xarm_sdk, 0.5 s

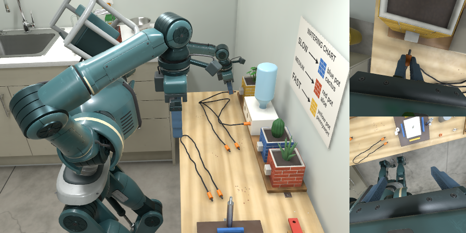R 296 -293 1300, 0 0 -100, 0 -100 0, 110. L 547 493 912, 23 0 -97, 0 -100 0, 12. Base. Camera 308 -950 1744, -2 83 -56, 100 0 -4
right.set_servo_cartesian([296.0, -293.4, 1300.4, -180.0, -0.1, -0.1])
right.set_gripper_position(850)
left.set_servo_cartesian([547.1, 492.8, 912.1, 179.9, -13.4, -0.1])
left.set_gripper_position(95)
base.move(0.0, 0.0, 0.0)

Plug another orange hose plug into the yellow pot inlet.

right.set_servo_cartesian([296.2, -293.2, 1300.4, -180.0, -0.1, -0.1])
left.set_servo_cartesian([569.0, 497.0, 912.0, 180.1, -13.8, -0.3])
left.set_gripper_position(0)
base.move(0.2, 0.0, 0.0)
